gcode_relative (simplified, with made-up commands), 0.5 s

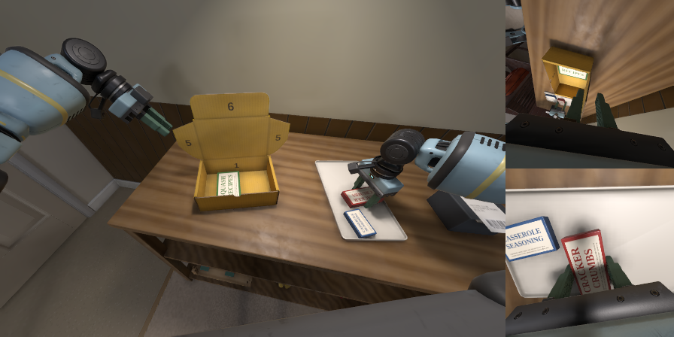R 476 -407 16, 0 0 -100, 100 8 0, 55. L 659 196 204, -5 -57 -82, 100 -3 -5, 23. Base. Head -7 46. Camera 198 -9 481, 69 -8 -72, -12 -99 0

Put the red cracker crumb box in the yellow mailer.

T1 G91 G1 X7.0 Y25.7 Z54.7 A0.0 B-0.2 C11.6 S54.1
